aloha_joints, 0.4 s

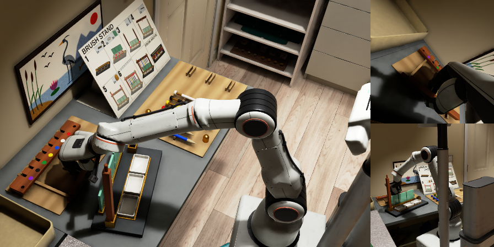R joints -7 18 102 -42 33 22, 707 23 940, -2 -21 -98, 100 -5 -1, 16, tips 21 45 177, 34 82 179, 9 84 178, -14 57 94, -30 55 84. Torso joints 461. Base. Camera 221 838 2159, 13 -67 -73, -96 -26 7
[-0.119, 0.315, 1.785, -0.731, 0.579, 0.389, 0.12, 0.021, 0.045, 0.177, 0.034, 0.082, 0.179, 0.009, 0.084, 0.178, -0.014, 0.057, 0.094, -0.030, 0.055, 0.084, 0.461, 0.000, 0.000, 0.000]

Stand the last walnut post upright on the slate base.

[-0.118, 0.301, 1.782, -0.723, 0.593, 0.376, 0.00, 0.024, 0.078, 0.164, 0.031, 0.067, 0.172, 0.008, 0.070, 0.172, -0.014, 0.057, 0.086, -0.029, 0.057, 0.078, 0.461, 0.000, 0.000, 0.000]
